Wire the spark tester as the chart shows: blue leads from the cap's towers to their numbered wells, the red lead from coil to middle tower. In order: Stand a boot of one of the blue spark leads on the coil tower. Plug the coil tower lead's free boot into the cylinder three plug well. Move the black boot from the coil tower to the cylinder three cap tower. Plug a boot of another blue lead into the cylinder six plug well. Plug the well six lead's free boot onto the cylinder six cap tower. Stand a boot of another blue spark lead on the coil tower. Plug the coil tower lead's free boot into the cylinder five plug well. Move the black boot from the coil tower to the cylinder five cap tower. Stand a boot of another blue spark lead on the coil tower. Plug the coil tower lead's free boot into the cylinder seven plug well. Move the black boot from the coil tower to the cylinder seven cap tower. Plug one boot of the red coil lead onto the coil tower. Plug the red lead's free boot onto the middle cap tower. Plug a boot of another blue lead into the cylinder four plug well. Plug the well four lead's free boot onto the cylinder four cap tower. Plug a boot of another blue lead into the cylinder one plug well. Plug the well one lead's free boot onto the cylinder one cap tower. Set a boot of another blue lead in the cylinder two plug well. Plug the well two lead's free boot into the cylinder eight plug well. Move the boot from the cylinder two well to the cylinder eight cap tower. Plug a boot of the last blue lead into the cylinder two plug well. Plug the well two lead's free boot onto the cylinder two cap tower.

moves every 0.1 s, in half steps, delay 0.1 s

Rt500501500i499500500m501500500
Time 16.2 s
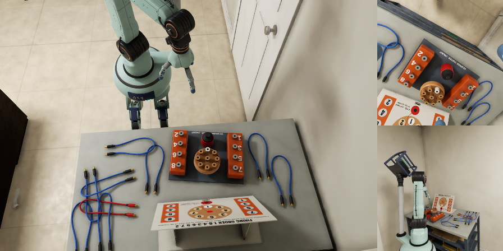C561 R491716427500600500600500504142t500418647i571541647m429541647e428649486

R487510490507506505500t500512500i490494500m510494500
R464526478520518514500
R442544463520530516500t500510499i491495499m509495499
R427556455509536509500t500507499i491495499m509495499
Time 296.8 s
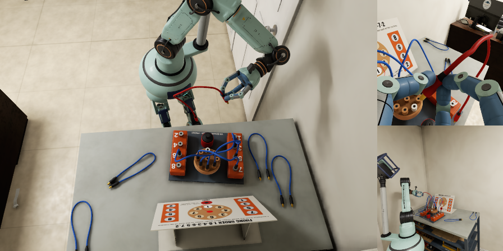C561 R532714402421526445454534582006t500485645i507508644m496507642e513660472

hold
hold
hold
hold
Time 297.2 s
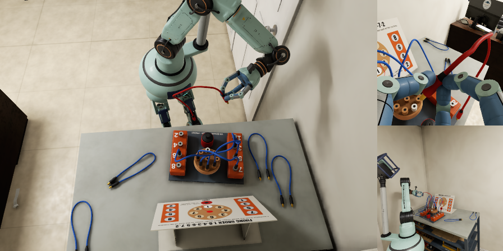C561 R532714402421526445454534582006t500485645i507508644m496507642e513660472

hold
hold
hold
hold
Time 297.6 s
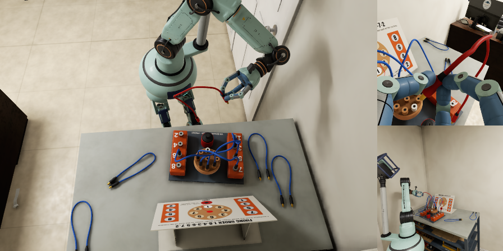C561 R532714402421526445454534582006t500485645i507508644m496507642e513660472

hold
hold
hold
hold
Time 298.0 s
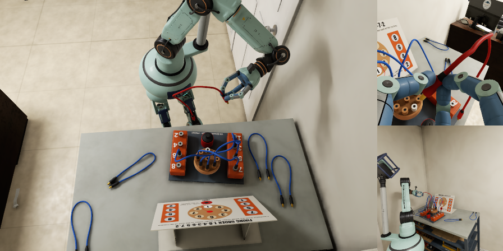C561 R532714402421526445454534582006t500485645i507508644m496507642e513660472

hold
R512504503
R525510509
R535514512500500502500
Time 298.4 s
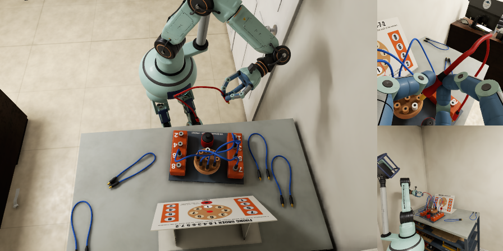C561 R534715402421526445454534582006t500485645i507508644m496507642e513661471

R535516512
R535522512
R535528512
R535536510502498502500
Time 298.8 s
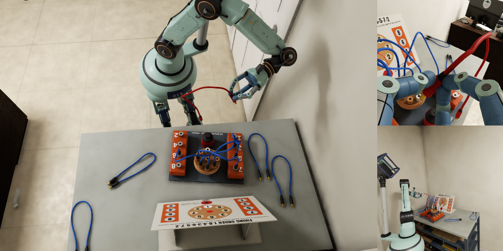C561 R542719405421525445454533582006t500485645i507508644m496507642e520664470

R531542509
R523550508502498502500
R516554506502498504500
R508562503503498506500
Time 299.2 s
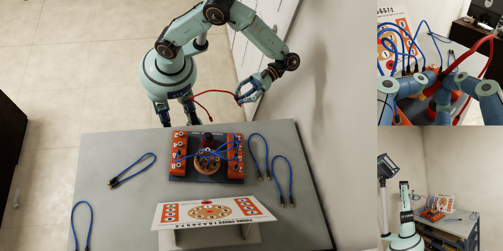C561 R548729407421524444452532582006t500485645i507508644m496507642e527669469

R500568500503496506500
R490570497505494509500
R484570494507494511500t500527483i472480473m523481477
R477570492509492515500t500531479i469478468m527480472
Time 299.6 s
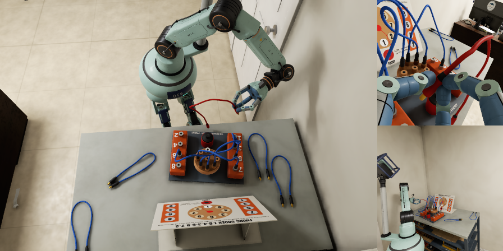C561 R547744406421521442447526581006t500485645i507508644m496507642e533675467

R471570491510490519500t500530480m526480473
R461564488512490523500t500527483i472480473m523481477
R455558486511490527500i472480474m523482478
R451552483513490529500t500526484i474481476m521482479
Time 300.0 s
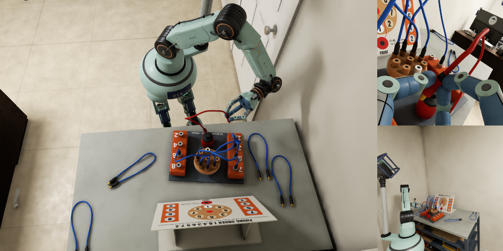C561 R540758404423513438439511578006t500485645i507508644m496507642e538682463

R449544483511492527500
R451534485510494523500t500527483i472480473m523481477
R453528485508496519500t500526484i474481476m522482479
R459520486507496515500
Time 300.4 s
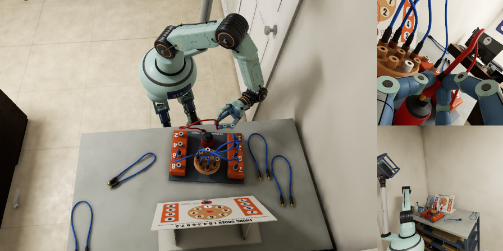C561 R529767400425503434434492575006t500485645i507508644m496507642e540688457

R465514488505498513500
R475508491
R484506494
R492502497
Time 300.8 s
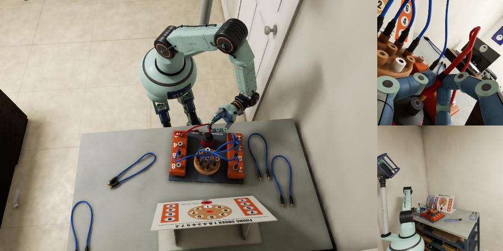C561 R523770398425500433434485574006t500485645i507508644m496507642e539690453

hold
hold
hold
hold
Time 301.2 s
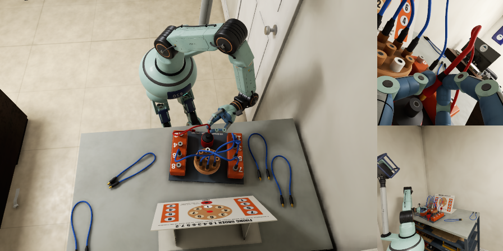C561 R522770397425500433434485574006t500485645i507508644m496507642e539690453

hold
hold
hold
hold
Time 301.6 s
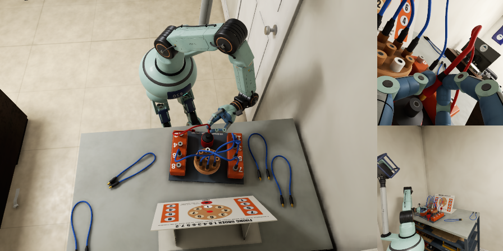C561 R522770397425500433434485574006t500485645i507508644m496507642e539690453

hold
hold
hold
R502500500500512500500
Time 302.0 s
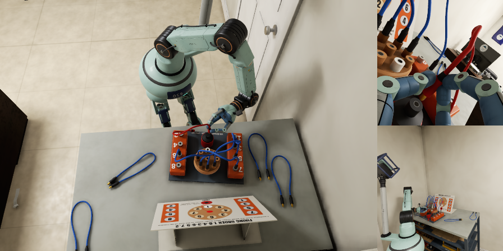C561 R522770397425500433434485574006t500485645i507508644m496507642e539690453

R504500498500524500500
R505500494500528500500
R503500494500528502500
R502500498500518502500
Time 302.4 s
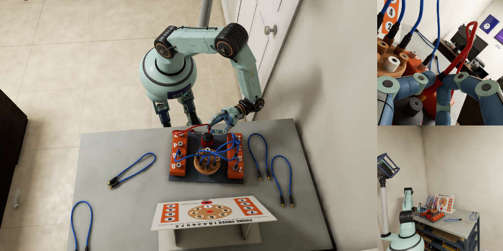C561 R522770397415500447448485584006t500485645i507508644m496507642e539693450

hold
hold
R498500500
hold
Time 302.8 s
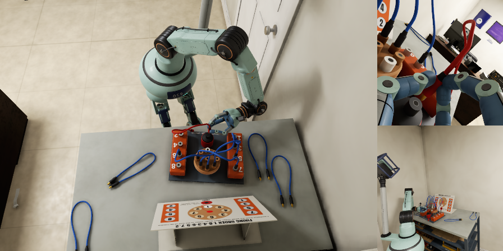C561 R523770397412499452452485587006t500485645i507508644m496507642e540695449

hold
R498510500500500502500
R496518498500500504500
R496516498500500504500
